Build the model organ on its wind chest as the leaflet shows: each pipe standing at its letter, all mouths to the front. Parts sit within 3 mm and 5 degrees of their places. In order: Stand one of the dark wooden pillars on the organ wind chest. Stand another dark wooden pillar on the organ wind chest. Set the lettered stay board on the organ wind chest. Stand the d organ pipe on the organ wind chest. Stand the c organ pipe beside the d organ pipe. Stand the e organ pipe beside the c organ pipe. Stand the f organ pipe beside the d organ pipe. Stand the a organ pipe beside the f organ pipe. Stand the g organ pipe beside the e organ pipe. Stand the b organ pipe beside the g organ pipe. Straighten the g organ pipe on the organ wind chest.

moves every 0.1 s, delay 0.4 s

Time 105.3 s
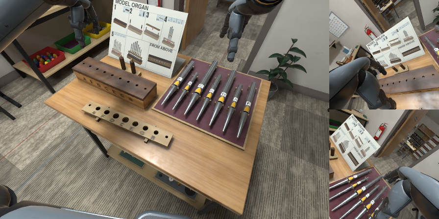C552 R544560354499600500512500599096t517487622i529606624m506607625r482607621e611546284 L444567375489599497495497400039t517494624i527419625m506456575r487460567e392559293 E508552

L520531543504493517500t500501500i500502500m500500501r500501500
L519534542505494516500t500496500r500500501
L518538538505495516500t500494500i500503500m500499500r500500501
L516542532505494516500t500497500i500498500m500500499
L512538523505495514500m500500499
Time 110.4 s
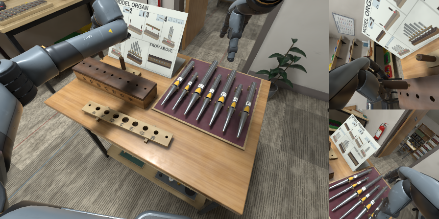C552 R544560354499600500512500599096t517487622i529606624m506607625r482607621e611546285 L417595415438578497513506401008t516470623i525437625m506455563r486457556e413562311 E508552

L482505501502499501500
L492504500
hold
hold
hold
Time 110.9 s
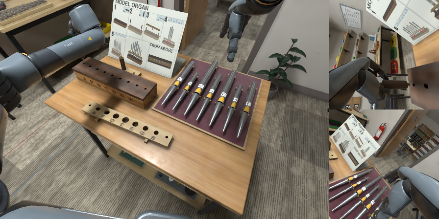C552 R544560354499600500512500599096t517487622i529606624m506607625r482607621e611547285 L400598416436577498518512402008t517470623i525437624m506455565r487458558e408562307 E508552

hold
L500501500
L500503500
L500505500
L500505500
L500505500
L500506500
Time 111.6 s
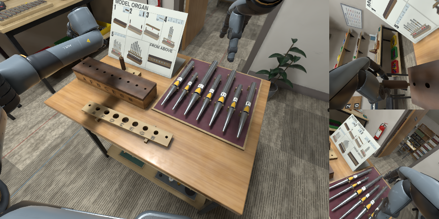C552 R544560354499600500512500599096t517487622i529606624m506607625r482607621e611547284 L399599416436576498518513402008t517470623i525437624m506455565r487458559e407563307 E508552

L500505500
L500504500
L500504500
L500503500
L500502500
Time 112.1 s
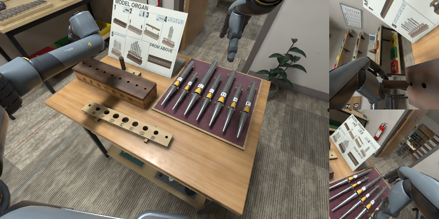C552 R544560354499600500512500599096t517487622i529606624m506607625r482607621e611547284 L399602416436576498517513402008t517470623i525437624m506455565r487458559e408564307 E508552

L500502500
L500503499
L500504499
L500504500
L501505500
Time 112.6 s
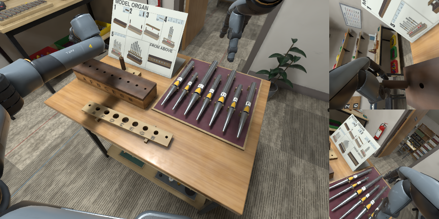C552 R544560354499600500512500599096t517487622i529606624m506607625r482607621e611547285 L399604417436576498517513402008t517470623i525437624m506455565r487458559e408565307 E508552

L501505500
L500504500
hold
hold
hold
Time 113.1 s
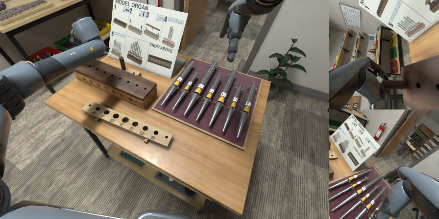C552 R544560354499600500512500599096t517487622i529606624m506607625r482607621e611547284 L399607416436577498517513402008t517470623i525437624m506455565r487458559e408566307 E508552

Lt501497499i500502499
Lt499500500i500501500
Lt500501500i500499500
Lt500502500i500499500
Lt500502500i500498500
Lt500503500i500497500
Lt501509500i501491500m500501504r500501503
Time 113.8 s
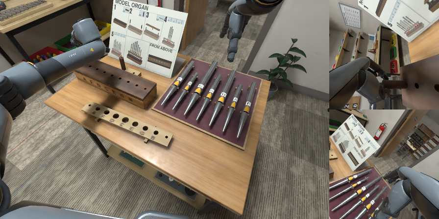C552 R544560354499600500512500599096t517487622i529606624m506607625r482607621e611547285 L399607416436576498517513402009t516471623i525436625m506455565r487458559e408566307 E508552

Lm500500506r500501505
Lt500506500m500500506r500501505
Lm500500505r500501505
Lm500501504
hold
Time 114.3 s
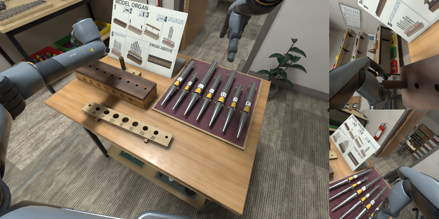C552 R544560354499600500512500599096t517487622i529606624m506607625r482607621e611547284 L399607416436576498517513402021t517479624i526428624m506456569r487459561e408566307 E508552

L503496500r500500501
L508490500
L515483500500501500500
L523476499
L532478500501503499500
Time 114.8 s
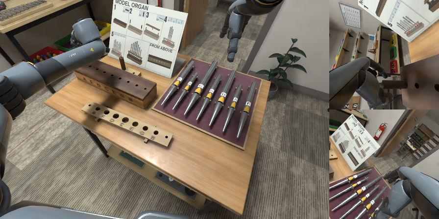C552 R544560354499600500512500599096t517487622i529606624m506607625r482607621e611547284 L400606416436576498517513402024t517482624i526427624m506457574r487460566e408566307 E508552

L541489501501506498500e506496504
L548498504501507497500e512499507
L551503508501508498500e519503510
L552504511500509500500e524503511
L551504511499510502500
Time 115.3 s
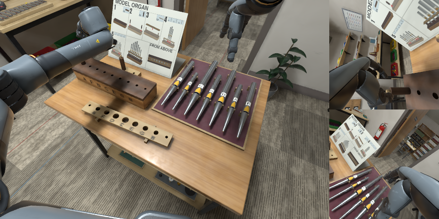C552 R544560354499600500512500599096t517487622i529606624m506607625r482607621e611547285 L414597417437577503512514402024t517482624i526427624m506457575r487460566e411563309 E508552

L544507508498509502500
L529514505499507502500
L514513503500504501500
L504507500500502500500
hold
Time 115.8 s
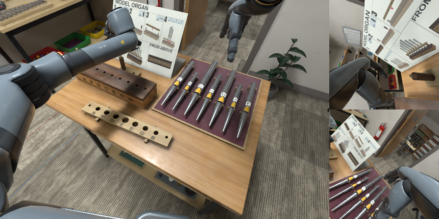C552 R544560354499600500512500599096t517487622i529606624m506607625r482607621e610547284 L442600423438577512496512401024t517482624i526427624m506457575r487460566e423565315 E508552

L500500500
hold
hold
L500508500
L499518499
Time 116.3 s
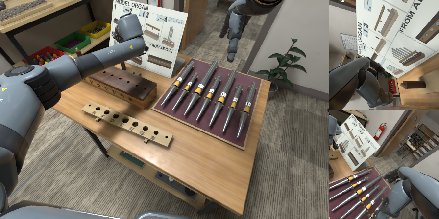C552 R544560354499600500512500599096t517487622i529606624m506607625r482607621e611547285 L446603424438577515492512401024t517482624i526427624m506457575r487460566e426567316 E508552

L499527499
L499532500
L500529500
L500522500
L500511500
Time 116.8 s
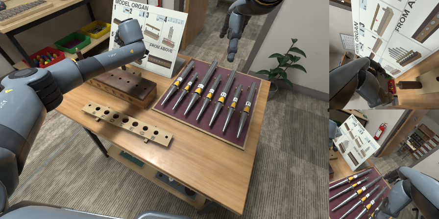C552 R544560354499600500512500599096t517487622i529606624m506607625r482607621e611547285 L445611423438577515492512401024t517482624i526427624m506457575r487460566e427570315 E508552

hold
hold
L500500499
hold
L500500500t500495500i499504500
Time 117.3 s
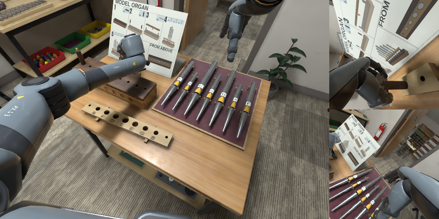C552 R544560354499600500512500599096t517487622i529606624m506607625r482607621e611547285 L445620424438577515491512401024t517482624i526427624m506457575r487460566e429574314 E508552

hold
Lt500495500
Lt500496500i500503500
Lt500496500i500503500
Lt500496500i500503500
Lt500496500i500503500
Lt500496500i500503500
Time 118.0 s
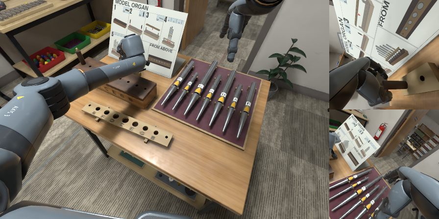C552 R544560354499600500512500599096t517487622i529606624m506607625r482607621e611547284 L445620423438577515491512401016t517476624i526431624m506457575r487460566e429574314 E508552

Lt500496500i500503500
Lt500496500i500503500
Lt500499500i500501500
Lt501494498i500505498m500500499r500500499
Lt501489497i499510497m500500497r500500497
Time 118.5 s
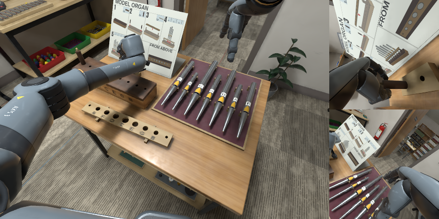C552 R544560354499600500512500599096t517487622i529606624m506607625r482607621e611547284 L446620423438577515491512401009t517471624i525435625m506457575r487460566e429574314 E508552

Lt501488496i499512496
L500498500t502488497m500500497r500500497
L500495500m500500497r500500497
L500488499m500500497r500500497e497493503
L501480498m500500497r500500497e494489502
